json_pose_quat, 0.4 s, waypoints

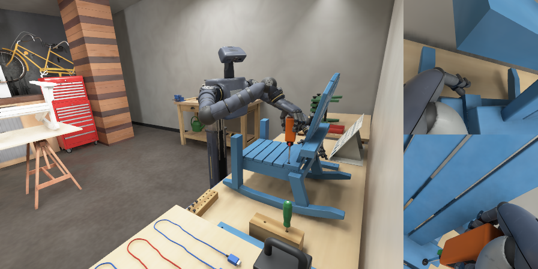R 620 -217 395, 5 -9 -99, 97 22 3, 37, tips 15 20 125, 21 71 126, 5 74 125, -14 64 121, -27 68 109. L 599 67 202, 4 -92 -40, -91 -19 36, 96, tips 18 22 119, 21 -104 125, 4 -97 126, -17 -140 103, -37 -120 88. Base. Camera 1036 -1052 664, -75 59 -30, 63 77 -7
{"right": {"position": [0.620, -0.217, 0.395], "rotation": [0.050, 0.622, 0.781, -0.020], "gripper": 0.037, "thumb": [0.015, 0.020, 0.125], "index": [0.021, 0.071, 0.126], "middle": [0.005, 0.074, 0.125], "ring": [-0.014, 0.064, 0.121], "little": [-0.027, 0.068, 0.109]}, "left": {"position": [0.599, 0.067, 0.202], "rotation": [0.450, 0.707, -0.448, 0.311], "gripper": 0.096, "thumb": [0.018, 0.022, 0.119], "index": [0.021, -0.104, 0.125], "middle": [0.004, -0.097, 0.126], "ring": [-0.017, -0.140, 0.103], "little": [-0.037, -0.120, 0.088]}, "base": [0.000, 0.000, 0.000]}

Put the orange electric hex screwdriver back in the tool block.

{"right": {"position": [0.620, -0.218, 0.392], "rotation": [0.049, 0.622, 0.781, -0.020], "gripper": 0.022, "thumb": [0.016, 0.049, 0.116], "index": [0.021, 0.056, 0.122], "middle": [0.005, 0.060, 0.121], "ring": [-0.014, 0.063, 0.120]}, "left": {"position": [0.599, 0.067, 0.201], "rotation": [0.450, 0.707, -0.449, 0.311], "thumb": [0.016, 0.019, 0.120], "index": [0.021, -0.106, 0.125], "ring": [-0.016, -0.140, 0.103]}}
